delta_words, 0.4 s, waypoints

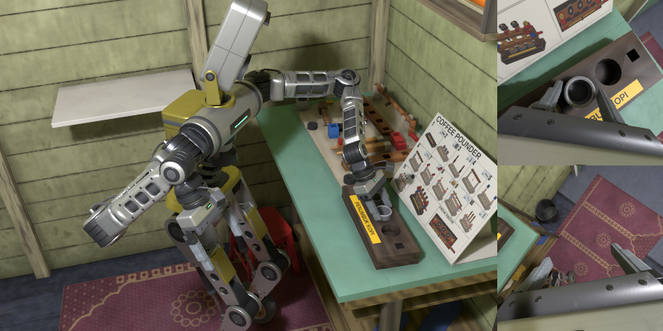R -114 800 857, 36 91 -21, -49 0 -87, 110. L 344 1092 1301, 40 87 -30, -60 0 -80, 65. Base. Camera 1162, -4 57 82, 100 7 0

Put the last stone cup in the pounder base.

R right 0 tipaway 0 L right 1 up 32 away 38 tipaway 1 cw 1 tipleft 1 B500500500
